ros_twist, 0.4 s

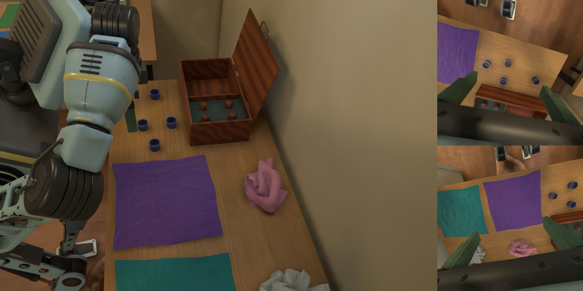R 408 -140 419, 0 0 -100, 0 100 0, 110. L 377 210 342, 0 0 -100, 0 100 0, 110. Base. Camera 433 -745 959, 21 64 -74, 97 -23 7

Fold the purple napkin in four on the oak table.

right_twist: {linear: {x: 0.000, y: 0.000, z: 0.000}, angular: {x: 0.00, y: 0.00, z: 0.00}}
right_gripper: {position: 0.110}
left_twist: {linear: {x: 0.000, y: 0.000, z: 0.000}, angular: {x: 0.00, y: 0.00, z: 0.00}}
left_gripper: {position: 0.110}
cmd_vel: {linear: {x: -0.098, y: -0.150}, angular: {z: -0.048}}
